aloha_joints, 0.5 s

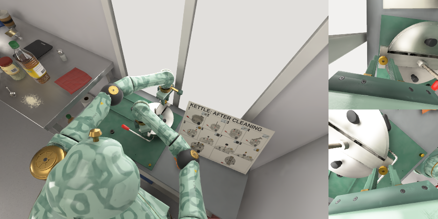R joints 72 -17 -74 69 102 -127 -14, 417 151 119, 0 0 -100, -67 -74 0, 31. L joints 99 10 -115 43 135 -88 139, 641 151 121, 1 0 -100, -99 12 -1, 31. Torso joints 308. Base. Camera 120 -118 966, 47 24 -85, 50 -87 2
[1.730, 0.168, -2.003, 0.746, 2.352, -1.532, 2.429, 0.28, 1.258, -0.296, -1.283, 1.201, 1.785, -2.215, -0.246, 0.28, 0.308, 0.000, 0.000, 0.000]

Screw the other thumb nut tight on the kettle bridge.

[1.728, 0.172, -2.004, 0.754, 2.348, -1.527, 2.430, 0.16, 1.257, -0.302, -1.283, 1.192, 1.780, -2.212, -0.251, 0.16, 0.308, 0.000, 0.000, 0.000]
